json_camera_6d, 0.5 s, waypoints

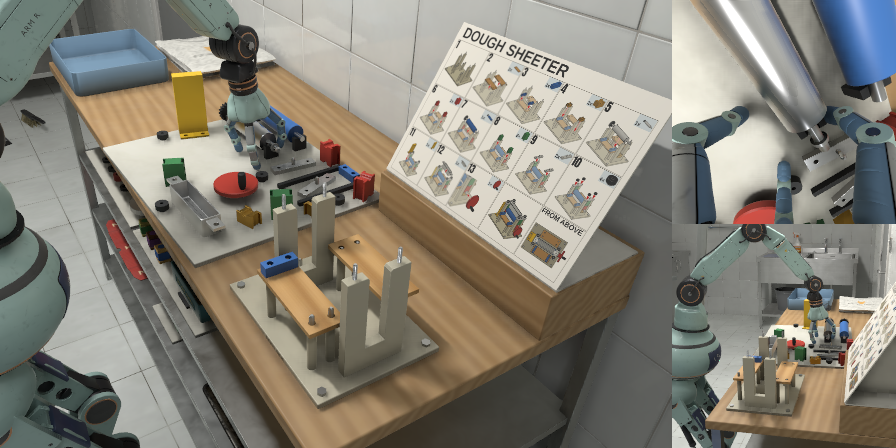R -174 -164 1356, 11 78 62, 88 22 -43, 88, tips 0 -52 146, 45 26 147, -45 26 146. Base. Camera 660, 2 -83 -56
{"arm": {"position": [-0.174, -0.164, 1.356], "rotation": [0.471, -0.592, 0.655, 0.876, 0.222, -0.429], "gripper": 0.088, "thumb": [0.000, -0.052, 0.146], "index": [0.045, 0.026, 0.147], "middle": [-0.045, 0.026, 0.146]}, "base": [0.000, 0.000, 0.000]}

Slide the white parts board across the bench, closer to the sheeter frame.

{"arm": {"position": [-0.177, -0.162, 1.353], "rotation": [0.471, -0.586, 0.660, 0.876, 0.223, -0.428], "gripper": 0.075, "thumb": [0.000, -0.056, 0.146], "index": [0.031, 0.018, 0.145], "middle": [-0.049, 0.028, 0.146]}, "base": [0.000, 0.000, 0.000]}
